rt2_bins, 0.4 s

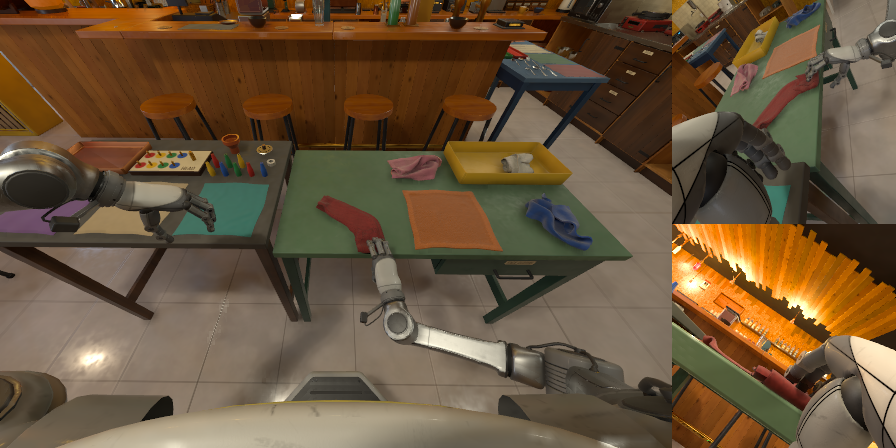R 520 -119 780, 80 10 -60, 59 7 80, 78, tips 11 6 134, 25 101 135, 7 101 135, -11 99 131. L 450 342 1003, 0 1 -100, -50 87 0, 71, tips 12 -8 134, 25 -94 136, 6 -95 135, -12 -95 131. Base. Head 0 50. Camera 130 1 1414, 64 0 -77, 0 -100 0

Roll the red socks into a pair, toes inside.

0 123 128 124 131 89 127 80 128 131 128 128 126 128 128 127 128 128 126 128 128 128 128 128 128 128 81 128 128 128 128 128 128 128 128 128 128 128 128 128 128 128 128 128
